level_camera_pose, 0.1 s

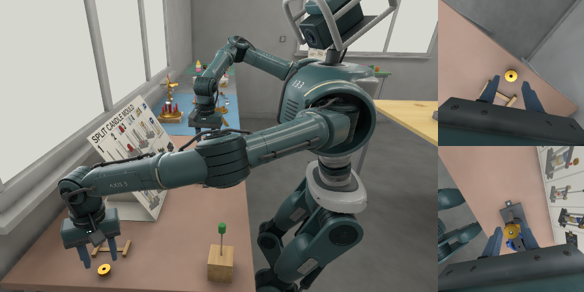R -40 398 824, 1 100 0, -99 1 17, 38. L -273 510 429, 1 100 0, -93 1 -38, 48. Base. Camera 558, 1 44 90, 100 -2 0
R490600456501600500401501517038 L432628357501600500407501462048 B500500500

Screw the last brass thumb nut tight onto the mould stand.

R490600456501600500406501467038
